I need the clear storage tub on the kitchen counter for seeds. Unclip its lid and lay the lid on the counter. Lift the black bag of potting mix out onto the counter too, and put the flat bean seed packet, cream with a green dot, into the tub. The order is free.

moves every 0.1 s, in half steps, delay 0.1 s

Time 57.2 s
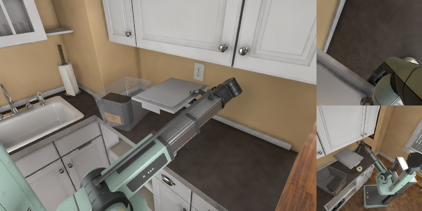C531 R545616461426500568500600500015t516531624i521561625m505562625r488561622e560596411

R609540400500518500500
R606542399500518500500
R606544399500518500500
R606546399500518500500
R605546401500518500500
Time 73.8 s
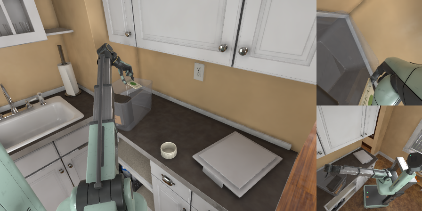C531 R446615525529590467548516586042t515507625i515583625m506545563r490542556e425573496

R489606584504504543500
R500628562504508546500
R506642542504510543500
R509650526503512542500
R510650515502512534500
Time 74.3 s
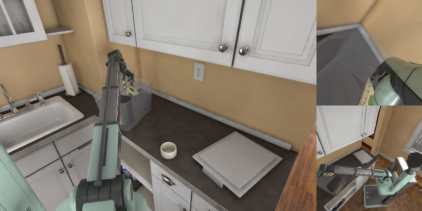C531 R443638540501595469545527585042t515507625i515583625m506545563r490542556e437590507

R509644508503510529500
R507626502501508520500
R504602499
R502578499501502507500
R502562499
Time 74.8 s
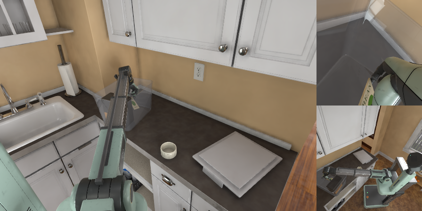C531 R443663541485594470545534582042t515507625i515583625m506545563r490542556e443611507

R503544500
hold
hold
R500502500
hold
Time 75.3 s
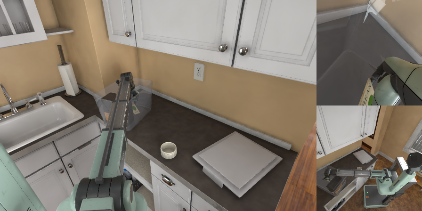C531 R444670541483594470545534583042t515507625i515583625m506545563r490542556e444616507

Rt499512499r500501500
hold
hold
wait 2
R502498499
hold
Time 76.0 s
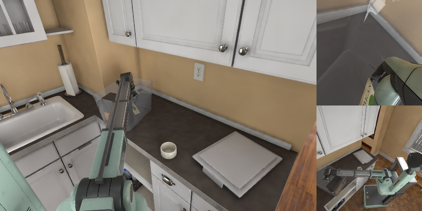C531 R443670541483594470545534583042t514507624i515583625m506545563r490543556e444616507

Rt502512500
R500498500
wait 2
R500496500t500506500i500494500
Rt499500500i500499500
Rt500499500i500501500
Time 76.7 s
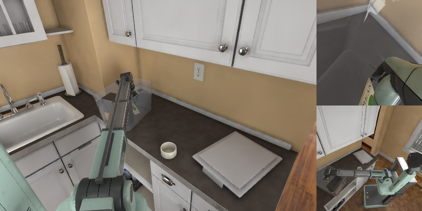C531 R443670541483594470545534583042t515507624i515583625m506545563r490543556e444616507

R503494500
R503488500t500499500i500501500
R503482500i500501500
R500484500t500495500i500505500m500500501
Rt500494500i500508500m500499505r500498505
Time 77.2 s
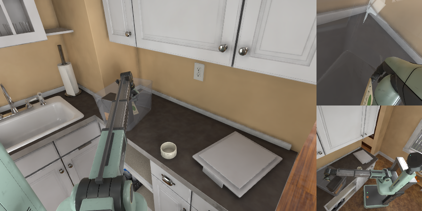C531 R443668541483594470545534583045t514504624i515585625m506545563r490543556e444614507

Rt500496500m500498507r500497506
Rm500499507r500497507
Rt500501500m500500506r500499505
Rr500500504
R500496500
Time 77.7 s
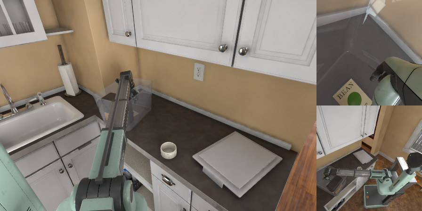C531 R443668541483594470545534583053t514500624i515593625m506543573r490540564e444613507

R501480502m500500501
R501458502
R501420502
R500388500502500499500
R495364494503500497500
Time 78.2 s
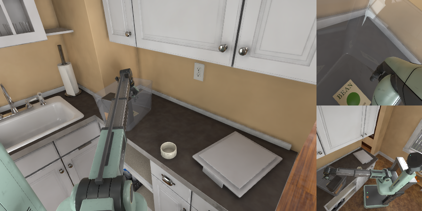C531 R443660541483594470545534583052t514501624i515593625m506543574r490540566e444605507

R489356486506500495500
R479368468511500494500
R468388451515500493500
R452416423521502488500
R439440400527502486500
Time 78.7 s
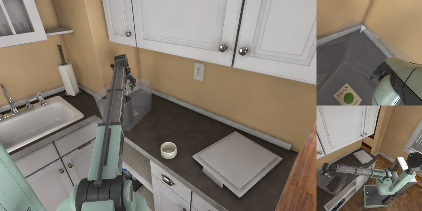C531 R440635536487596476546527585052t514501624i515593625m506543574r490540566e438585497

R429464382532500482500
R429482377532500482500
R439494395527500486500
R455498420522500489500
R473500452
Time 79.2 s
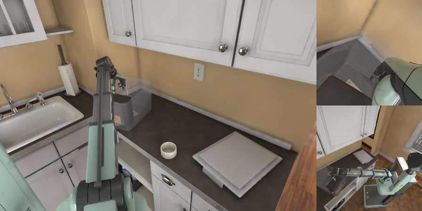C531 R427629515498600496549505587052t514501624i515593625m506543574r490540566e422586467

hold
hold
hold
hold
hold
Rt501495500i501506498m500501505r500500501
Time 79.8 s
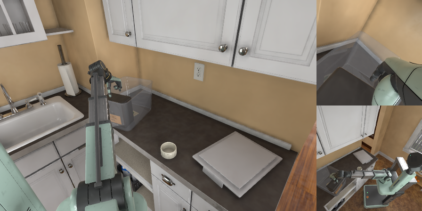C531 R425630511500600500548500588052t514501624i515593625m506543574r490540566e421587462

Rt500483497i502519494m499510522r500500513
Rt499473491i504528488m497544540r497525542
Rt500471484i505526486m498577529r496562547
Rt500479485i504519488m499575509r495588521
Rt499489490i502510493r500567497
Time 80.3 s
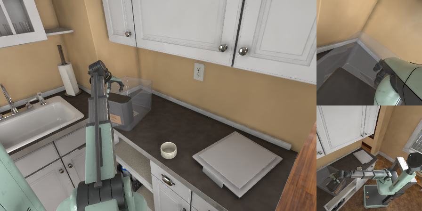C531 R425630511500600500548500588096t515471613i520625610m504614615r486597617e421587462

Rt500493494
Rt501498498r502509494
Rt501502502i500497503m500498502r501498502
R500502500t500506505i500493506m500494505r500493506
R498504501t500509507i500490508m500491507r500490508
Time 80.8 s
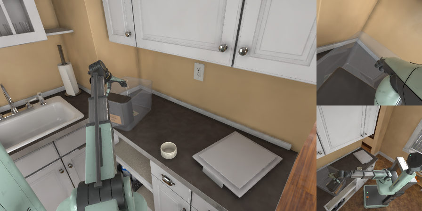C531 R425630511500600500548500588096t515466609i521627610m504627611r487626608e421587462

R498506501t500511507m500493506r500495504
R500510503t500508505i500494504m500495504r500495504
R498516504500498500500t500499499m500496503
R497524503t500497498
R497532503t500498499
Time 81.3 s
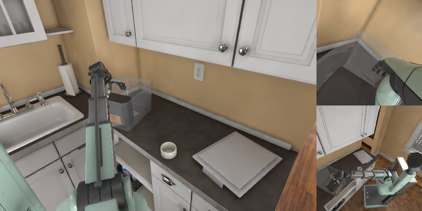C531 R424632512500600500548500588096t515473614i521617617m504618618r487618615e420590463

R497538503500498500500t500501501
R498542501t500503502
R498542501t500504502i500496502m500498501
R500538500t500501500i500499500m500500501
R501532502t500501501
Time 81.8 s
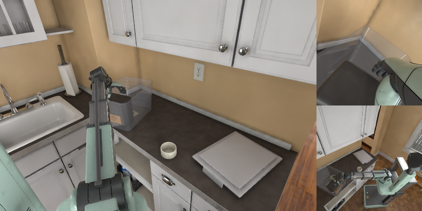C531 R424640512500600500547500588096t515477616i521615618m504617619r487618615e420596462

R501522502
hold
Rm500500499
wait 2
Rt500503501i500499501m500496503r500496503
Rt500505502i500498502m500495503r500494503
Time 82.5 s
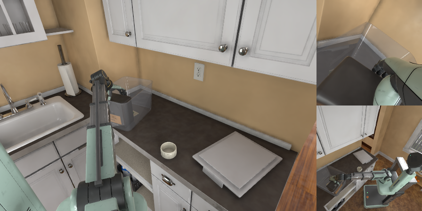C531 R424643512500600500547500588096t515477617i521616617m504617619r487618615e420599462

Ri500497502m500495503r500494504
Rt500502502i500496503m500495503r500494503
Rt500496499i500496503m500495503r500495503
Ri500496503m500495503r500494502
Ri500499500m500495502r500495501
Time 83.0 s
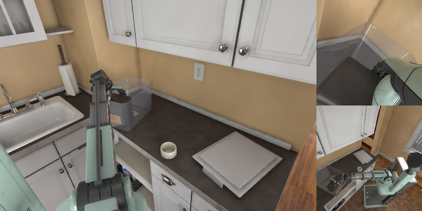C531 R424643512500600500547500588096t514479618i521613621m504609624r487609621e420599462

Rm500495501r500495501
Rm500495500r500499500
Rt500511504i500495502m500498500r500498501
Rt501530507i500484505m500492501r500495501
Rt501546506i500475506m500486502r500492502
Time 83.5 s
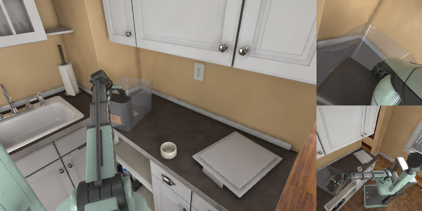C531 R424643512500600500547500588096t515481620i521610621m504606625r487606621e420599462

R502490499t501547502i500471505m500481501r500489502
R501474502t500544502i499472505m500481501r501488502
R504450502t500543501m500483500
R507420502502500499500i499480503r501491501
R509398498r500494501
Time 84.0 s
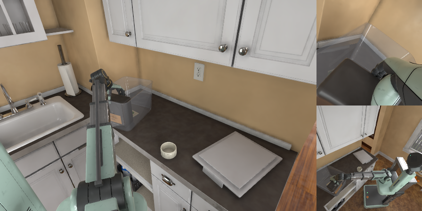C531 R424640512500600500547500588089t516494624i520599625m504599626r488599623e420595463

R509380498
R510382500
R508388501
R508396501
R507396499t498536498i500482502r501493501
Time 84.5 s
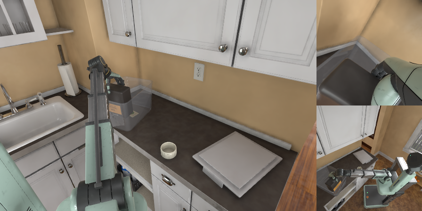C531 R425620512500600500547500588086t516497624i520599625m504599626r487599623e421577463

R510386500
R510372500502498499500
R516358497
R523346494501498502500
R537348485
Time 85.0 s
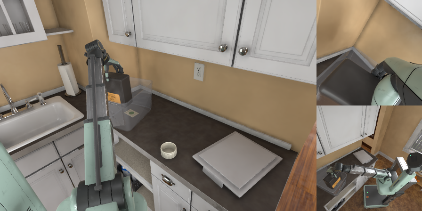C531 R427598512500600500546499589086t515497624i520599625m504599626r488599623e423557464

R553360477t498535498m501486500r500492501
R574382465500498500500
R600404454
R622426444499500498500
R643450434
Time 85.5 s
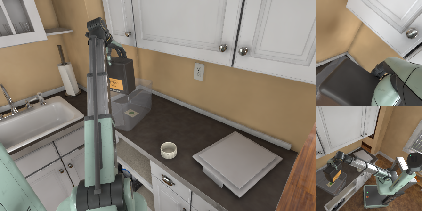C531 R440575507499600500545500589086t515497624i520599625m504598626r487599623e436538459

R653472431
R656494431
R647512436t498534498
R635528443
R618542455500500497500
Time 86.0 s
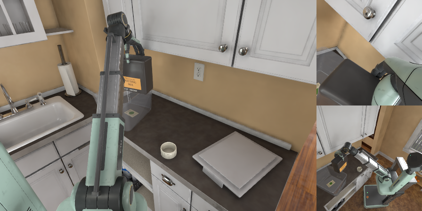C531 R469573494499600500546501589086t514498624i521599625m504599626r487599623e461539448

R606558465
R592578476
R579598486
R566620495500502500500
R552640504t499533499i500483502r500491501
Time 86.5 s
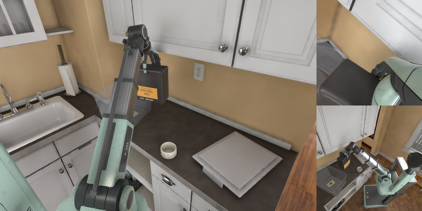C531 R488589489500600500545500589086t514498624i521599625m504599626r487599623e476555443

R542656510
R530664514502502499500
R521662516
R514654517502502499500
R509630514
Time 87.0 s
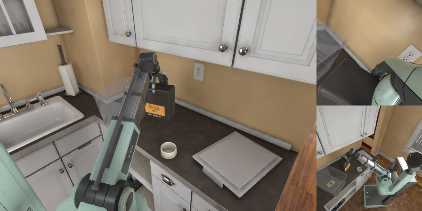C531 R496621491500600500547500588086t514497624i521599625m504598626r487599623e480584443

R505600509
R501570504
R498550501
R499532498m500485500r501490501
R499514498
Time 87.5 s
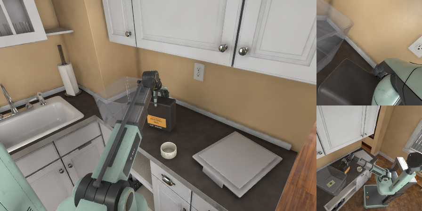C531 R496641493500600500547500588086t514497624i521599625m504598626r487599623e480598444

hold
hold
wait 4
R499488498t500533499r500490501
hold
hold
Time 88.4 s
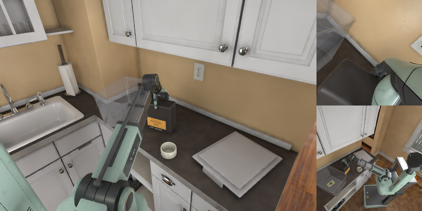C531 R496642493500600500547500588086t515497624i521598625m504598627r487598623e480599443

hold
hold
R500496500t499517501i500492501m500492500r500495501
Rt499500500i500500501m500500501r501500500
R500494500t500499500i500501500m500501500r500501500
R499490498
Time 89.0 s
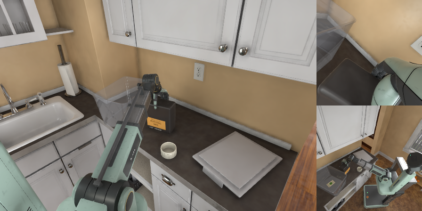C531 R496643493500600500547500588091t515494624i521601625m504599627r488599623e480599443

R500492500t500502500i500499500m500500499r500501500
R500494500t500502501i500500501m500501500
Rt500498501i500504500m500504500r500505500
R501490502t500494499i500506499m500510497r500511496
R501478502t500492497i500508496m500513494r500513494
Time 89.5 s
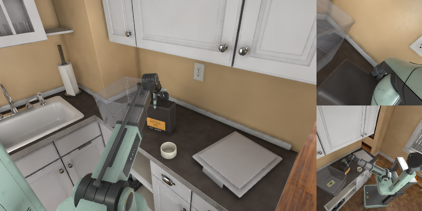C531 R496641492500600501547499588096t515489623i521605624m504603627r487604623e480598443

R500460500t500488494i500509495m500513492r500512493
R499442496i500511493m500511492r500511492
R497424490503500500500r500507495
R495406481509500498500i500504496m500502498r500503498
R494390477515500496500m500499501r500499501
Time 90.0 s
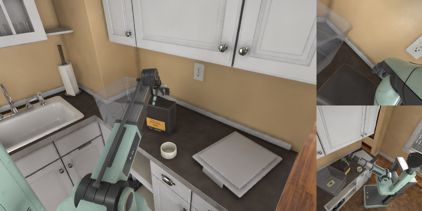C531 R496632492500600501547499588096t515477617i521617618m504620616r487621612e480589442

R495378478519500495500m500498502r500498502
R496374485521500493500m500498502r500497502
R498390491521500493500t500501500
R499414496517500496500m500499501
R500446500
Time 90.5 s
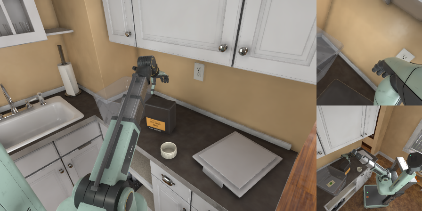C531 R495609489504599514547486587096t515476617i521617617m504618618r487618615e478574435

hold
hold
hold
R500498500
hold
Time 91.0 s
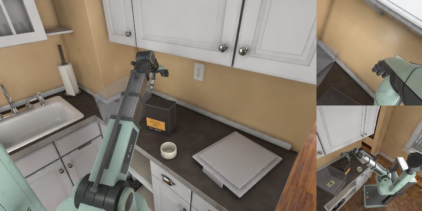C531 R495604489504598517547483587096t515477617i521617617m504618619r487618615e478572434

hold
hold
R501500502
R500502503
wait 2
R501500502
hold
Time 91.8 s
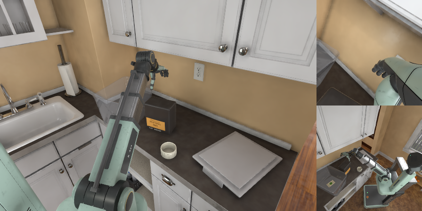C531 R495604489504598517547483587096t515477617i521617617m504618619r487618615e478572434

hold
hold
hold
hold
hold
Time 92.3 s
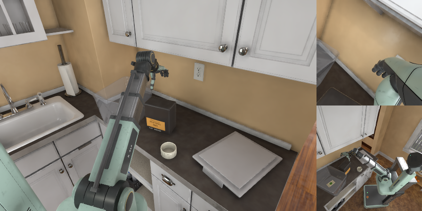C531 R495604489504598517547483587096t515477617i521617617m504618619r487618615e478572434

hold
hold
hold
hold
hold
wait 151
done
